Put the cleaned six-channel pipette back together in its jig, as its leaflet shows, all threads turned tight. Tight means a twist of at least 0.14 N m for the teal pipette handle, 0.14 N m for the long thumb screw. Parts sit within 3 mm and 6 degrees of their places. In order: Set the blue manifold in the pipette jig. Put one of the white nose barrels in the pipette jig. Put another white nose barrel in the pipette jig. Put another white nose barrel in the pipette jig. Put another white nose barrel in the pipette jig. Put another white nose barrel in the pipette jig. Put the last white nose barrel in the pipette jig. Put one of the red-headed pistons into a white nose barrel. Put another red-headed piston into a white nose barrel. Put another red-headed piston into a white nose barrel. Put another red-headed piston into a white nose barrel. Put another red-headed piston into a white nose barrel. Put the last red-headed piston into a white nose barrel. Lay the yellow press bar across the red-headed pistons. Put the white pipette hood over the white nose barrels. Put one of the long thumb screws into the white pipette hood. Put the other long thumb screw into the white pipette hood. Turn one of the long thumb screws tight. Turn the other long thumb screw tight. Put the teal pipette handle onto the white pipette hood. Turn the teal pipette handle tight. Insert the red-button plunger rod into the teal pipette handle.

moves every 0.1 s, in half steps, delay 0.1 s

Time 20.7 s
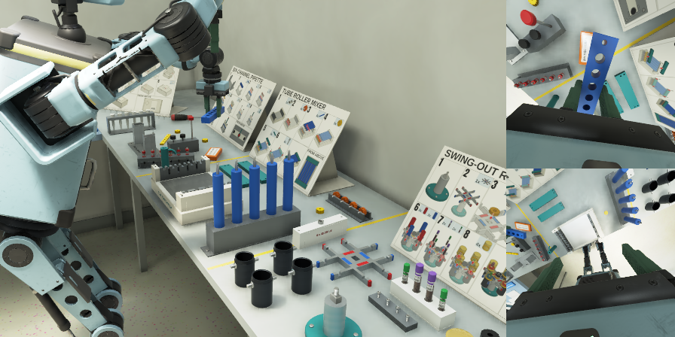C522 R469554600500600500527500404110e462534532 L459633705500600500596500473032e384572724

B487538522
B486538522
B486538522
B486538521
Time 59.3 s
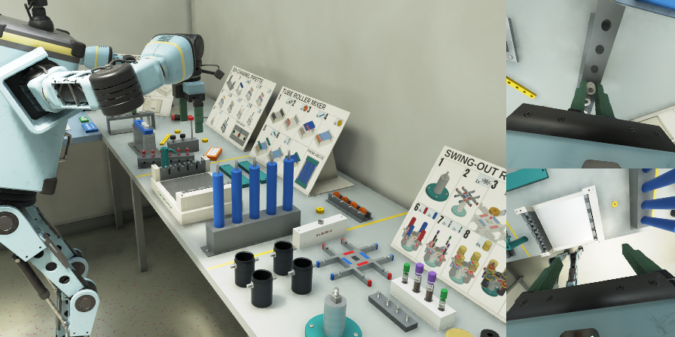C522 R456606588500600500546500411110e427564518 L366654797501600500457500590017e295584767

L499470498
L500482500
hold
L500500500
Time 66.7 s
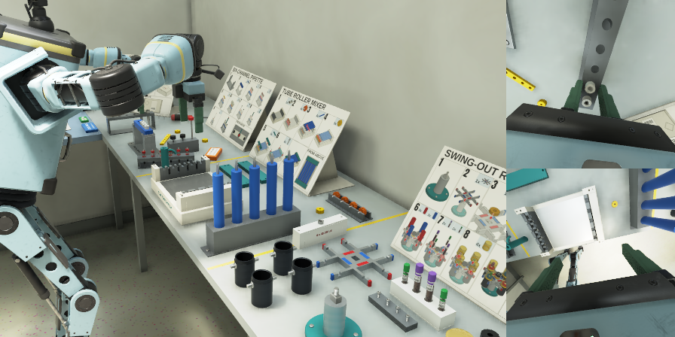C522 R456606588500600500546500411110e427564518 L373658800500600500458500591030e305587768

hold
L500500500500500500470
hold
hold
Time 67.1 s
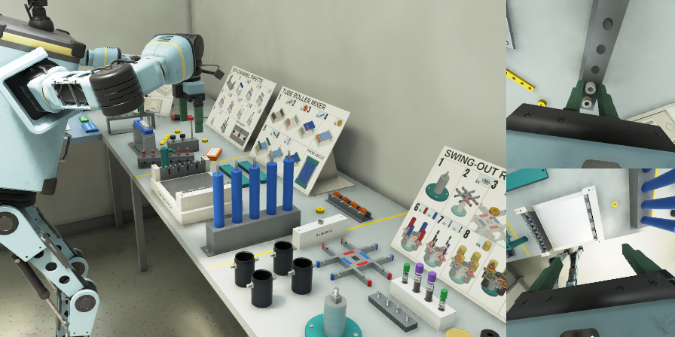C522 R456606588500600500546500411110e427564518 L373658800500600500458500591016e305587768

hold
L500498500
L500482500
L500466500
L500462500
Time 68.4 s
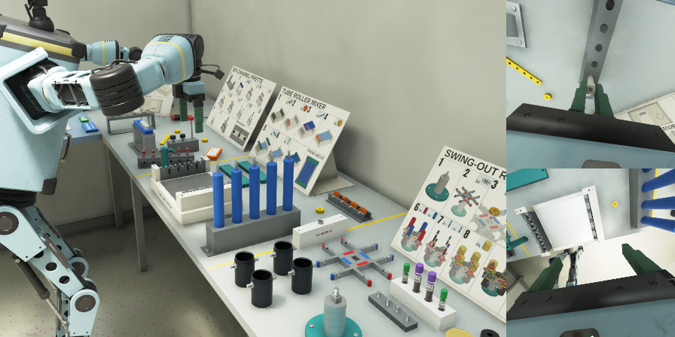C522 R456606588500600500546500411110e427564518 L373645800500600500458500591016e303583768

L502418485500510500500
L506430465500524500500e494476502
L512454442498540501500e494482500
L516474427498552501500e494490500
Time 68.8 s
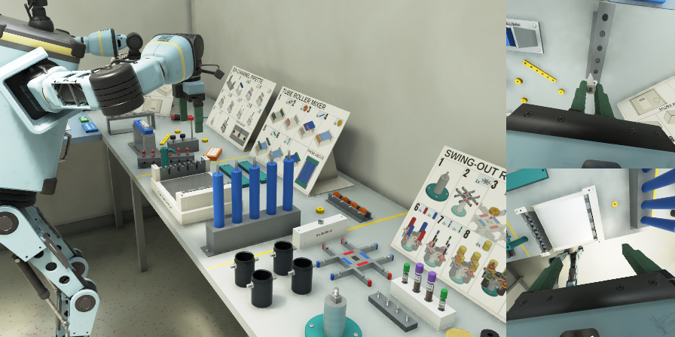C522 R456606588500600500546500411110e427563518 L375630792500600500475500597016e301579768

L518486418500558500500
L519492415500560500500
L519490415498560501500
L518490413498560501500
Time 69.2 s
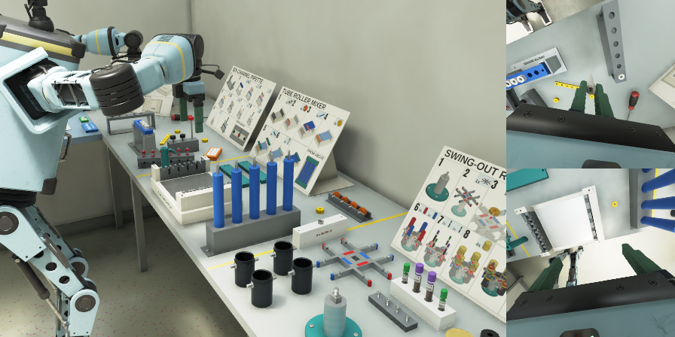C522 R456606588500600500546500411110e427564518 L378628774500600500520500598016e301579768

L520490413500560500500
L520492413500560500500
L518492413498560501500
L519490415498560501500e535496500
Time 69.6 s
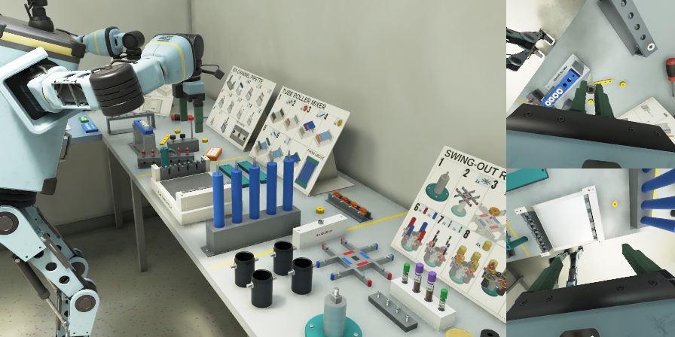C522 R456606588500600500546500411110e427564518 L382626754500600500562500579016e306579768

L518490420500558500500e539494499
L515496431500548500500e537498498
L511506445498538501500
L507518467498524501500
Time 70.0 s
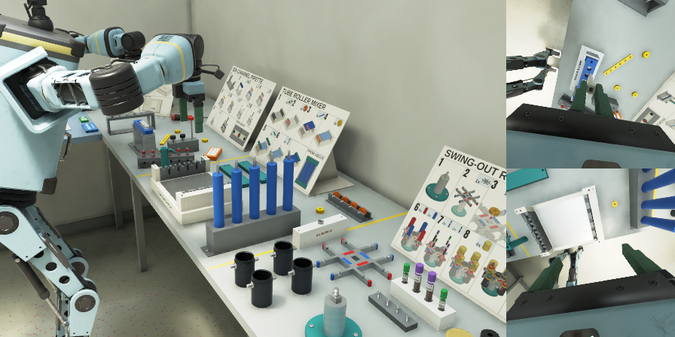C522 R456606588500600500546500411110e427563518 L385625739500600500586500551016e314579768

L504528484500512500500
L501520496
hold
hold
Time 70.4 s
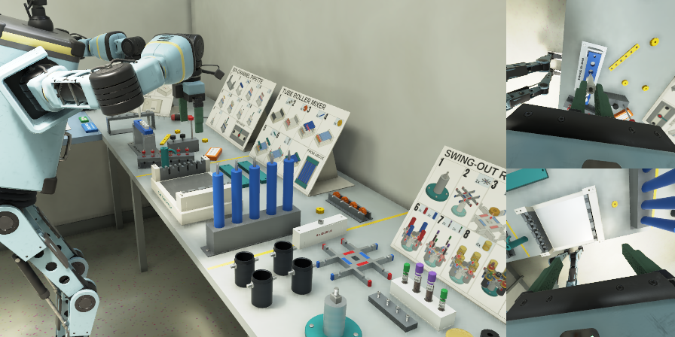C522 R456606588500600500546500411110e427563518 L386629737500600500589500546016e315580768

hold
L502520499
L504542499
L502558499
L501562502
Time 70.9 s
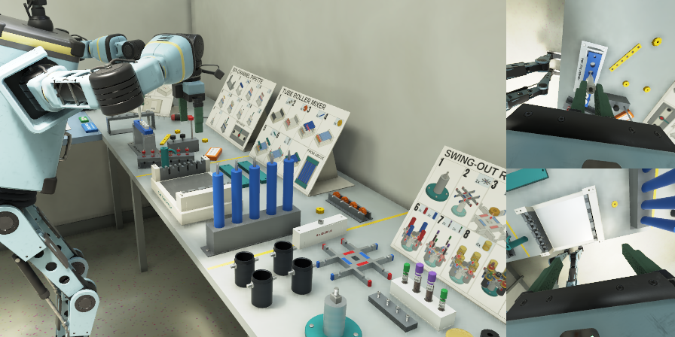C522 R456606588500600500546500411110e427563518 L386635737500600500589500546016e315583768

L499562502
L498554501
L499542498
L500526500
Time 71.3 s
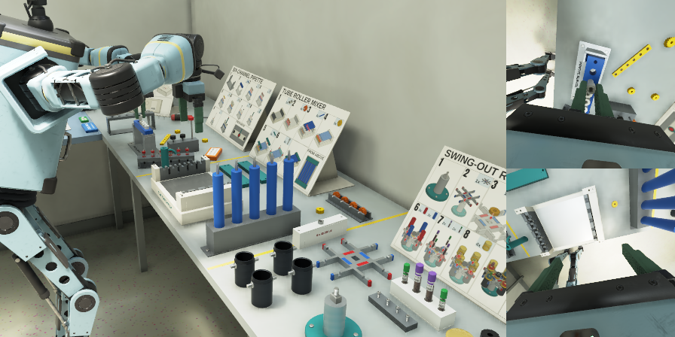C522 R456606588500600500546500411110e427563518 L386647737500600500589500546016e315588767

L500512500
L500504500
hold
hold
L500500500500500500514
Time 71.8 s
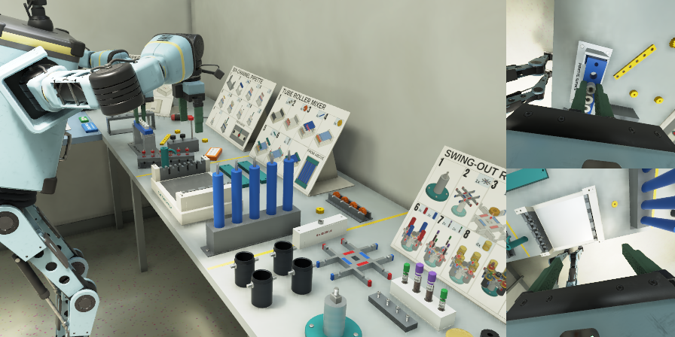C522 R456606588500600500546500411110e427563518 L386650737500600500589500546016e315588767

hold
hold
hold
L501490502500498500500
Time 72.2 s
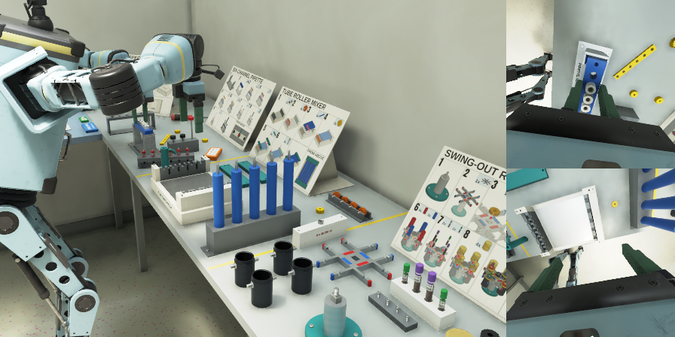C522 R456606588500600500546500411110e427563518 L386650737500600500589500546030e315588767

L500468506500496500500e499482504
L498460521500486500500
L494470543500472500500
L494484564500458500500
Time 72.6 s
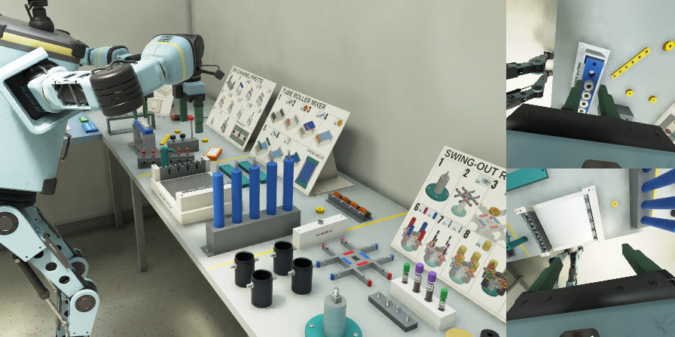C522 R456606588500600500546500411110e427564518 L386644740500600500585500553030e312585768

L493498581500446500500
L491506590500440500500
L490508593500438500500
L491506590500440500500
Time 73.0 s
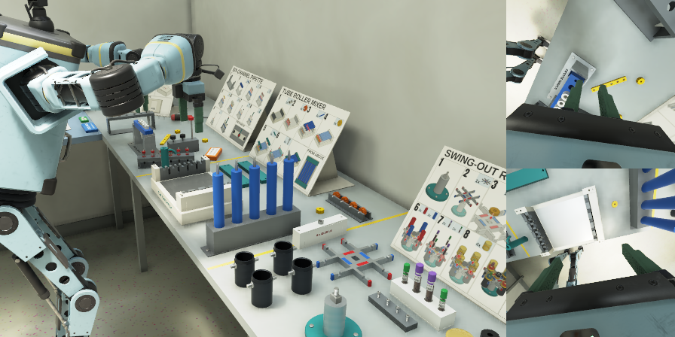C522 R456606588500600500546500411110e427564518 L384643758500600500556500583030e307585768

L492506592500440500500
L492508592502438499500e498494501
L492508592502438499500
L492504592502440499500
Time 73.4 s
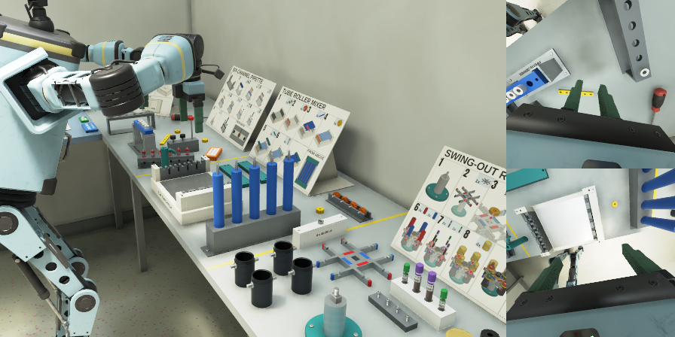C522 R456606588500600500546500411110e427564518 L383645779500600500512500599030e306584768

L491506590500440500500
L491508582500446500500
L492512571502452499500
L496520551502466501500
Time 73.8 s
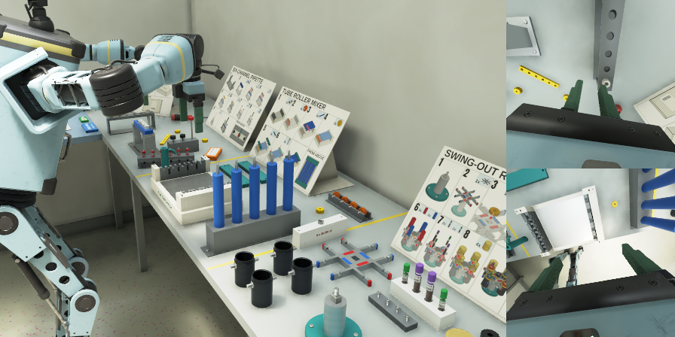C522 R456606588500600500546500411110e427564518 L381646798500600499470501595030e310585768

L498528528501482502500
L499526511500494500500
hold
L500502500502500499500
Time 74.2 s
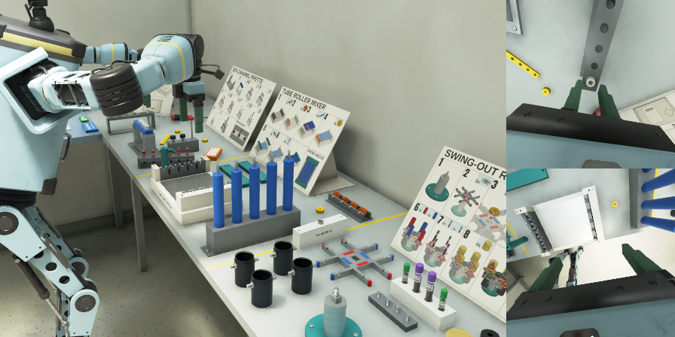C522 R456606588500600500546500411110e427564518 L380652803500600499458500591030e313587768

hold
hold
L500514500
L502528499
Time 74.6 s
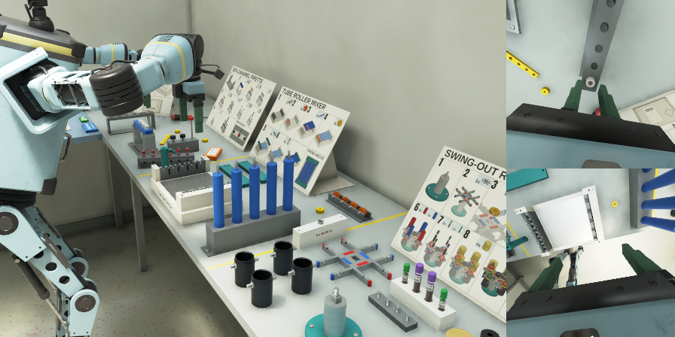C522 R456606588500600500546500411110e427564518 L380652803500600500458500591030e312587767

L502530499
L502524499
L499514498
L500504500
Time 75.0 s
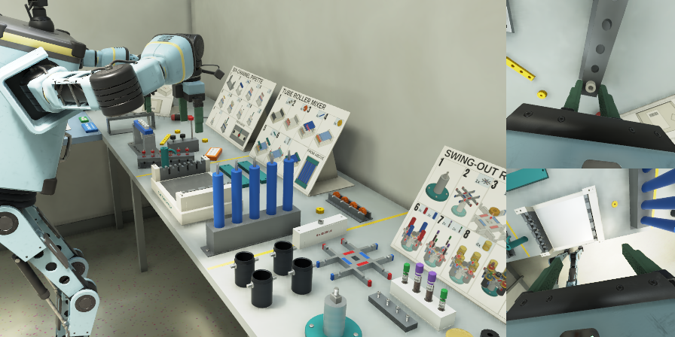C522 R456606588500600500546500411110e427564518 L381658803500600500458500591030e313589767

hold
L500500500500500500470
hold
hold
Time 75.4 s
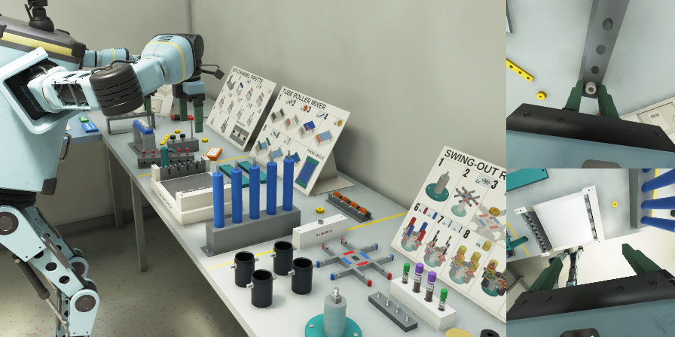C522 R456606588500600500546500411110e427564518 L381658803500600500458500591017e313589767

hold
L500498500
L500482500
L500466500e497480503
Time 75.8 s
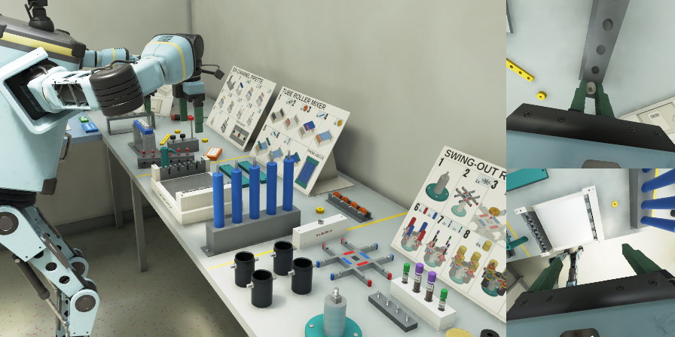C522 R456606588500600500546500411110e427564518 L381656803500600500458500591017e313589767

L500462500
L500470500
L500484500
hold
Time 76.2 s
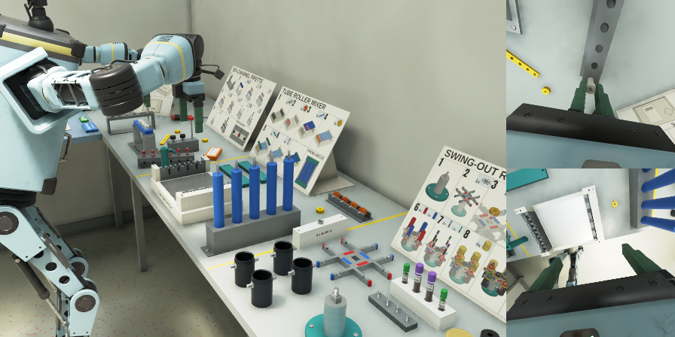C522 R456606588500600500546500411110e427564518 L381650803500600500458500591017e312586768

hold
hold
L500478500
L499452498
L501426496500502500500
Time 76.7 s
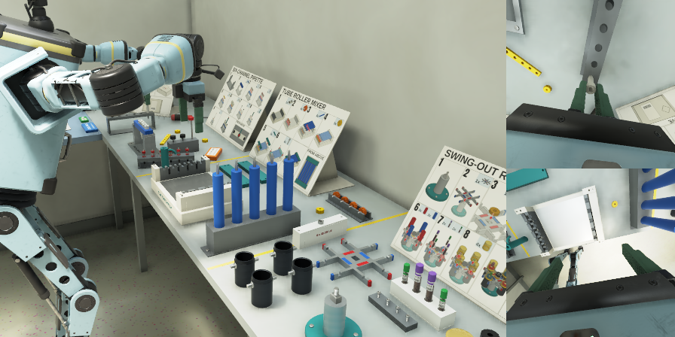C522 R456606588500600500546500411110e427564518 L381645803500600500458500591017e312584768

L501416489500508500500
L502426470498522501500
L502448449498536501500
L505470432500548500500
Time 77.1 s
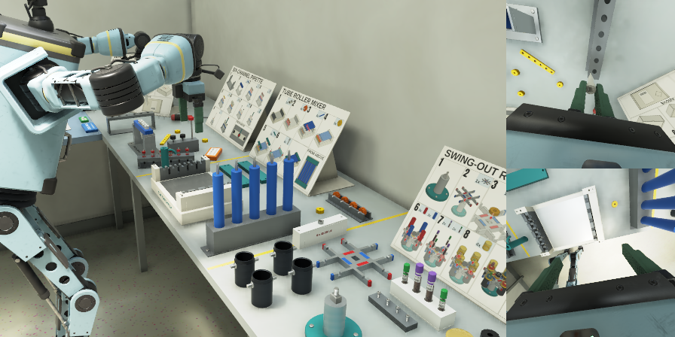C522 R456606588500600500546500411110e427564518 L381629797500600500473500596017e309580768

L506486419500558500500
L506492415498562501500
L506494413498562501500e492492500
L506494413498560501500
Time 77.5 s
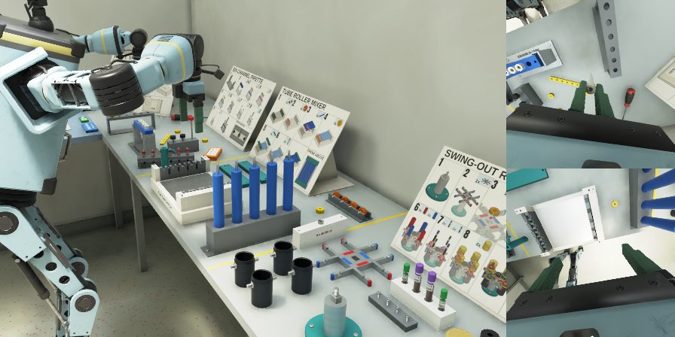C522 R456606588500600500546500411110e427564518 L382627778500600501518499598017e305579768

L504492415498560501500
L504494415498562501500
L506494415498562501500
L506492415500560500500
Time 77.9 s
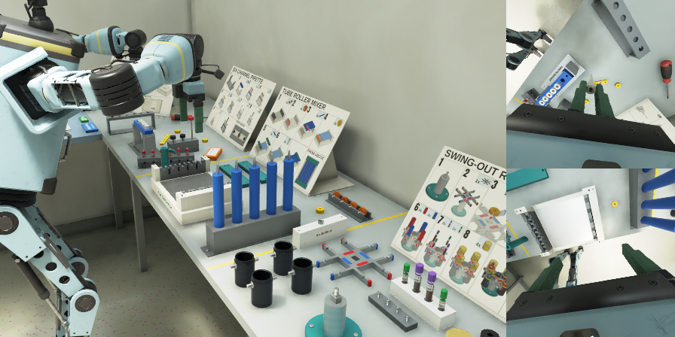C522 R456606588500600500546500411110e427564518 L383625760500600500560500580017e306579768

L507492417500558500500
L504498428498550501500
L503506445498540501500e516498499
L503520466498524501500
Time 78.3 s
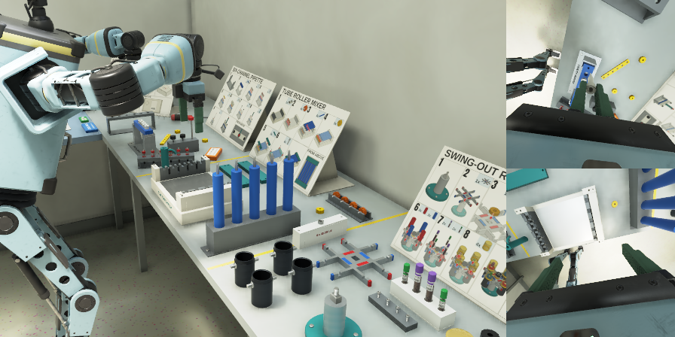C522 R456606588500600500546500411110e427564518 L383625744500600500586500551017e311579768

L502526485500512500500
L501522496500504500500
L500506500
hold
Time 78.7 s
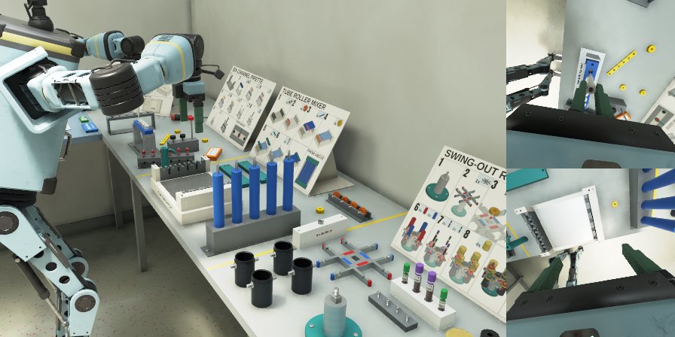C522 R456606588500600500546500411110e427563518 L384629742500600500589500546017e311580768

hold
L500520500
L502544499
L500558500
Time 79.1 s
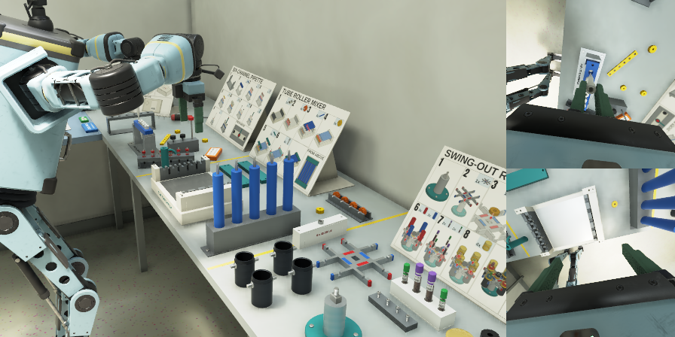C522 R456606588500600500546500411110e427563518 L384633742500600500588500547017e311582768

L500562500
L501562502
L501556502
L500542500
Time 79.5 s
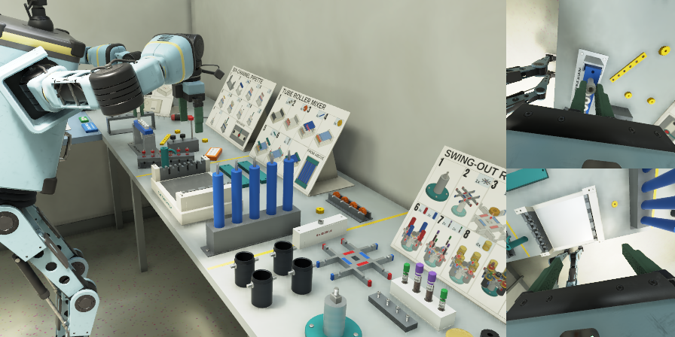C522 R456606588500600500546500411110e427563518 L384646742500600500588500547017e311587768

L500528500
L500512500
hold
hold
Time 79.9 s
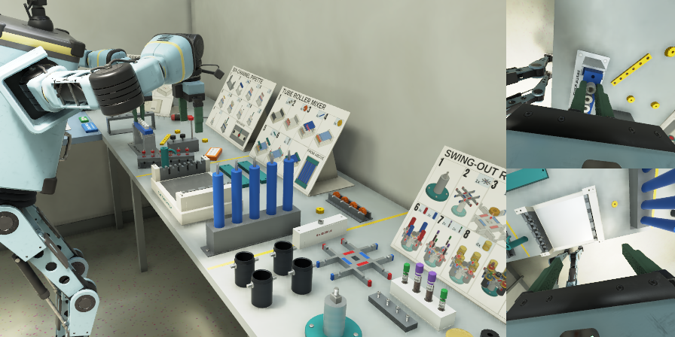C522 R456606588500600500546500411110e427563518 L384650742500600500588500547017e311588767

L500500500
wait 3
L500500500500500500513
hold
hold
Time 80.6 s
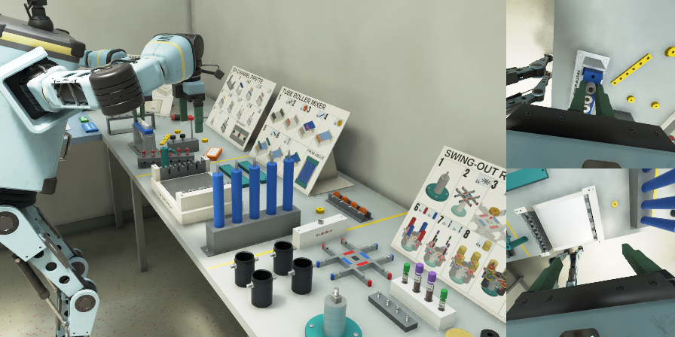C522 R456606588500600500546500411110e427563518 L384650742500600500588500547030e311588767

hold
hold
L501484498500498500500
L502462491500494500496
L505456476500484500500
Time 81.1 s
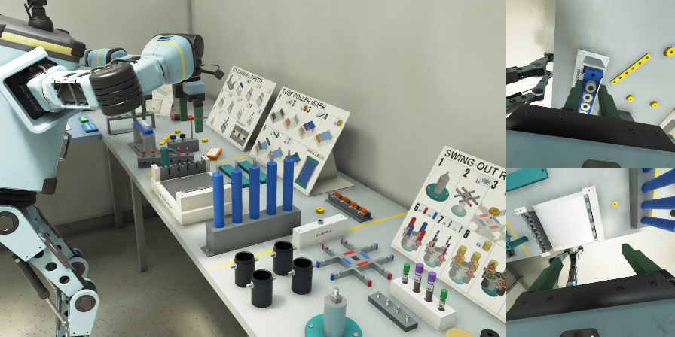C522 R456606588500600500546500411110e427563518 L384646741500600500587500548026e311587767

L512464457500470500500
L519482436500454500500
L523500420500442500500
L525508414500438500500
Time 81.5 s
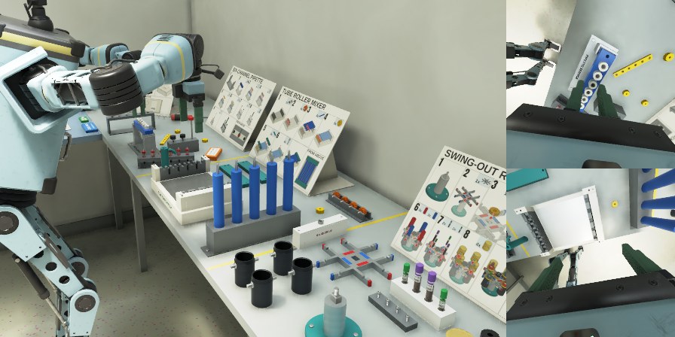C522 R456606588500600500546500411110e427563518 L387641728500600500568500574026e320588766

L527508413500438500500e572516483
L525508414500436500500
L525510414500436500500
L524510412500436500500
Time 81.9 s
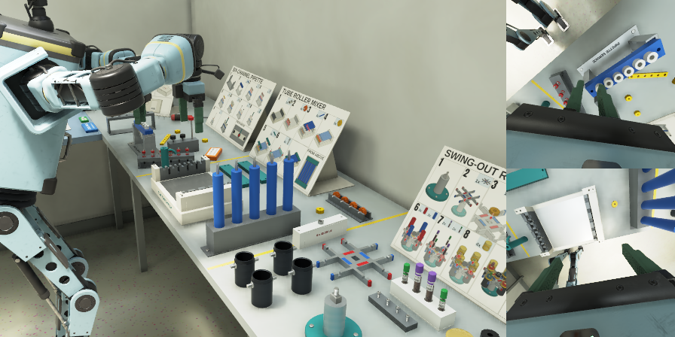C522 R456606588500600500546500411110e427564518 L393643709500600500526500597026e336593762

L523512414500438500500
L521528429500448500500
L514546448500460500500
L508552471500476500500
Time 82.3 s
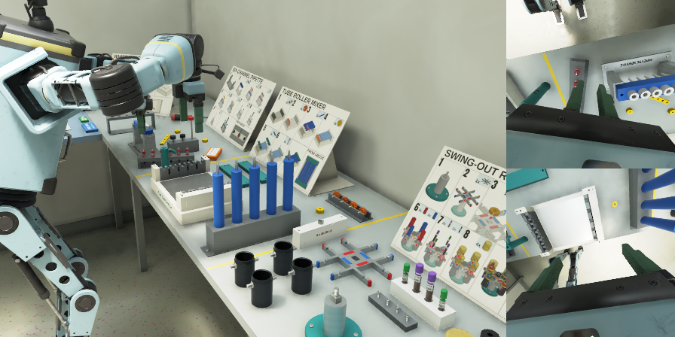C522 R456606588500600500546500411110e427564518 L397649693500600500487500599026e349600753

L503546489
L501528498499498498500
hold
hold
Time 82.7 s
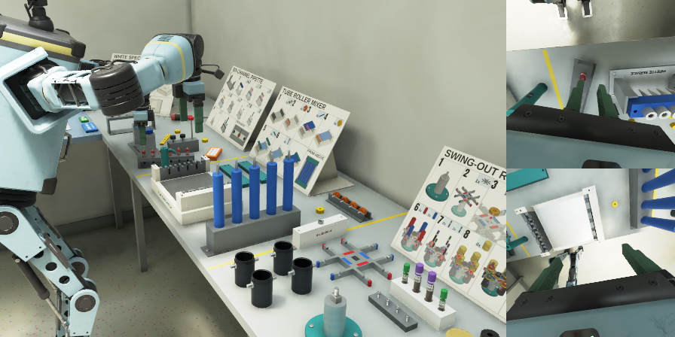C522 R456606588500600500546500411110e427564518 L397656692500600500483500599026e349603752

L502512487
L503526476
L502536479e512514484
L501540489
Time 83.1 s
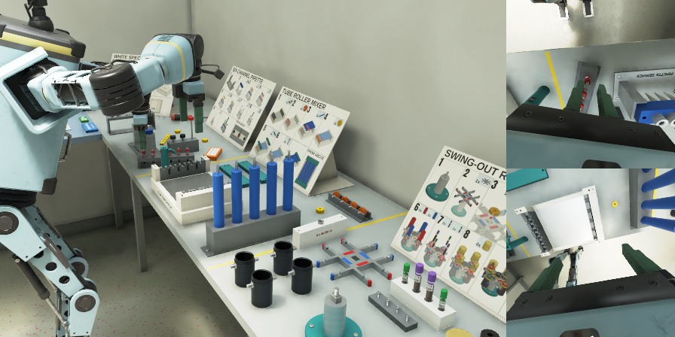C522 R456606588500600500546500411110e427564518 L398660688500600500483500599026e351606750

L501538496
L499532498
L501518502
L500506500500500500474
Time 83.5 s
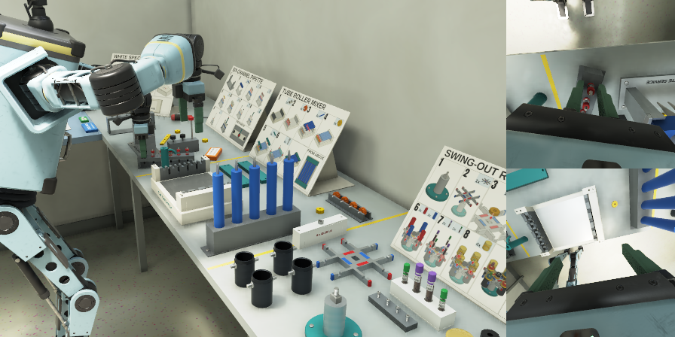C522 R456606588500600500546500411110e427563518 L398667687500600500483500599026e350609748

L500500500
hold
hold
L500496500
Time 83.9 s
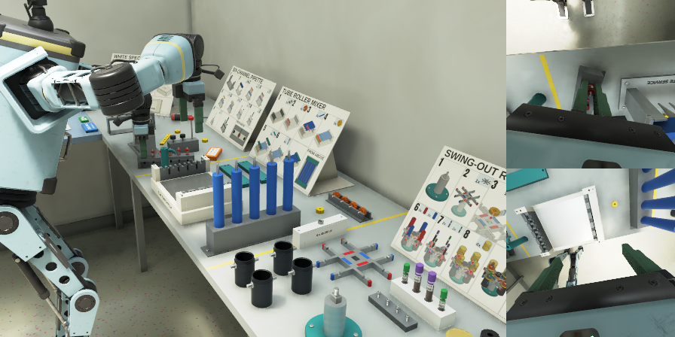C522 R456606588500600500546500411110e427563518 L398667687500600500483500599011e350609748

L500476500
L500450500
L501424504500504500500
L500408508501512502500
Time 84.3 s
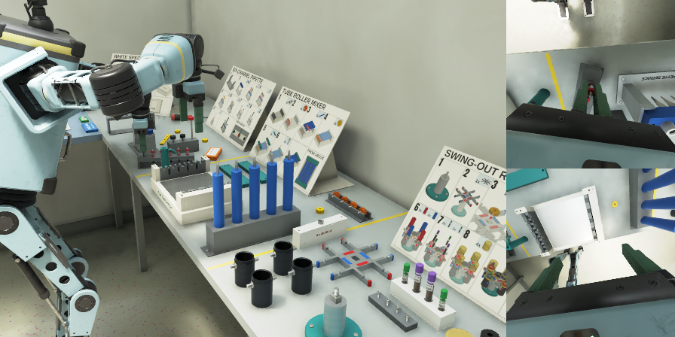C522 R456606588500600500546500411110e427563518 L398657688501600500484500599011e351605750

L499414525501530502500
L498428542500550500500e484446530
L495446554498564501500e470450534
L495456560498570501500
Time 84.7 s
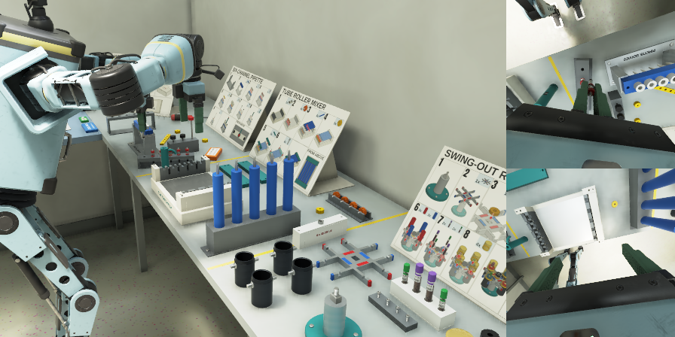C522 R456606588500600500546500411110e427564518 L397641696500600500518500598011e348594756

L495460562500574500500
L496460564500574500500
L495462562501572502500
L496468557501570502500
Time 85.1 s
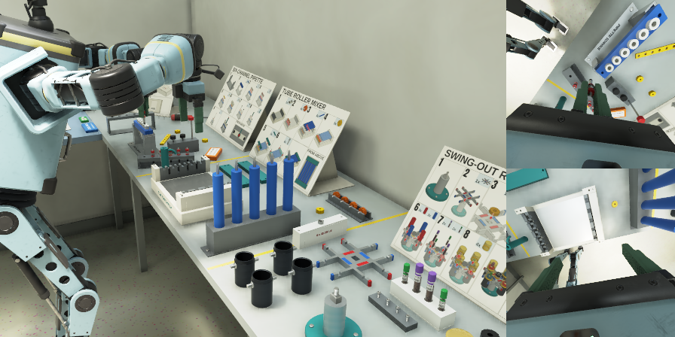C522 R456606588500600500546500411110e427564518 L396632710500600500567500574011e339587761

L495488547500558500500
L496512537500544500500
L498530521500526500500
L501536510502510499500
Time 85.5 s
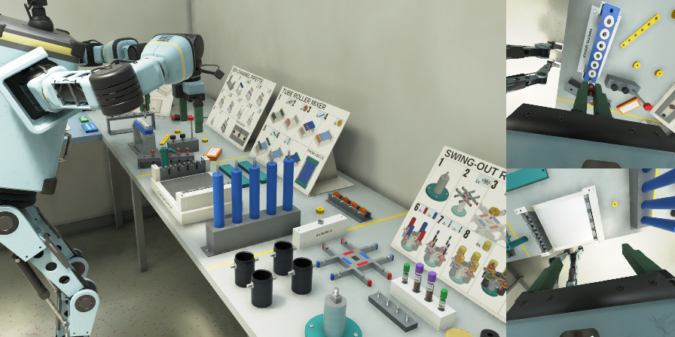C522 R456606588500600500546500411110e427564518 L396634718500600500588500548011e334587763

L501524502
L500508500500502500500
hold
hold
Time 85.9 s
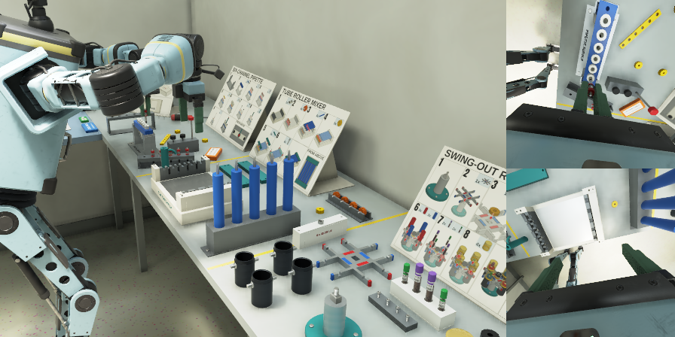C522 R456606588500600500546500411110e427564518 L396637718500600500589500546011e333588763

L499512498
L501524498e499502498
L502530499
L501530502
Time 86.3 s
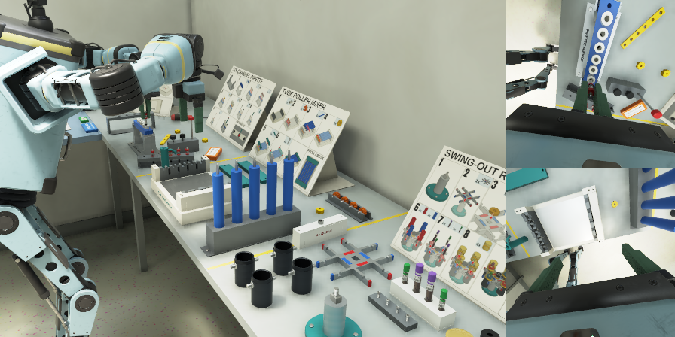C522 R456606588500600500546500411110e427563518 L396641718500600500589500546011e333589763

L498534501
L500528500
L499518498
hold
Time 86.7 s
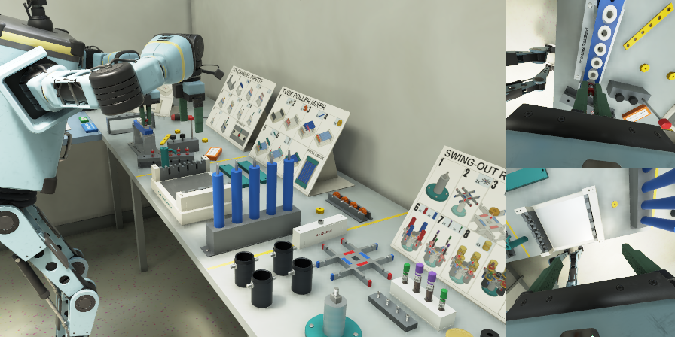C522 R456606588500600500546500411110e427563518 L396647718500600500589500546011e333592763

hold
hold
L501500502500500500515
hold
L500500500
